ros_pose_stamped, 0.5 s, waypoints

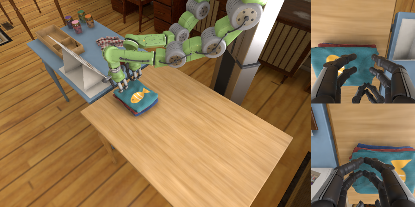R 522 -65 103, 6 0 -100, -54 84 -4, 0, tips 19 -4 147, 18 8 147, -18 5 147, -18 -8 146. L 619 17 126, 2 -9 -100, 54 -83 9, 34, tips 18 27 147, 18 -23 146, -18 -23 147, -18 24 147. Base. Camera 561 864 972, -11 -62 -78, -98 22 -4
right_pose: {position: {x: 0.5220, y: -0.0651, z: 0.1032}, orientation: {x: -0.283, y: 0.959, z: -0.010, w: 0.031}}
right_gripper: {position: 0.0000}
right_thumb: {thumb_x: 0.0186, thumb_y: -0.0044, thumb_z: 0.1467}
right_index: {index_x: 0.0184, index_y: 0.0079, index_z: 0.1468}
right_middle: {middle_x: -0.0184, middle_y: 0.0045, middle_z: 0.1468}
right_ring: {ring_x: -0.0184, ring_y: -0.0079, ring_z: 0.1464}
left_pose: {position: {x: 0.6189, y: 0.0173, z: 0.1264}, orientation: {x: 0.958, y: 0.284, z: -0.005, w: 0.046}}
left_gripper: {position: 0.0341}
left_thumb: {thumb_x: 0.0183, thumb_y: 0.0270, thumb_z: 0.1466}
left_index: {index_x: 0.0184, index_y: -0.0232, index_z: 0.1465}
left_middle: {middle_x: -0.0184, middle_y: -0.0229, middle_z: 0.1465}
left_ring: {ring_x: -0.0184, ring_y: 0.0239, ring_z: 0.1467}
base: {forward: 0.0000, left: 0.0000, turn_left: 0.000}

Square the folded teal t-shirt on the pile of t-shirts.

right_pose: {position: {x: 0.5222, y: -0.0650, z: 0.0849}, orientation: {x: -0.283, y: 0.959, z: -0.012, w: 0.028}}
right_thumb: {thumb_x: 0.0186, thumb_y: -0.0010, thumb_z: 0.1449}
right_index: {index_x: 0.0184, index_y: 0.0037, index_z: 0.1445}
right_middle: {middle_x: -0.0184, middle_y: -0.0005, middle_z: 0.1443}
right_ring: {ring_x: -0.0184, ring_y: -0.0036, ring_z: 0.1448}
left_pose: {position: {x: 0.6282, y: 0.0045, z: 0.0908}, orientation: {x: 0.959, y: 0.280, z: -0.013, w: 0.034}}
left_gripper: {position: 0.0158}
left_thumb: {thumb_x: 0.0183, thumb_y: 0.0171, thumb_z: 0.1466}
left_index: {index_x: 0.0184, index_y: -0.0137, index_z: 0.1465}
left_middle: {middle_x: -0.0184, middle_y: -0.0134, middle_z: 0.1465}
left_ring: {ring_x: -0.0184, ring_y: 0.0145, ring_z: 0.1467}
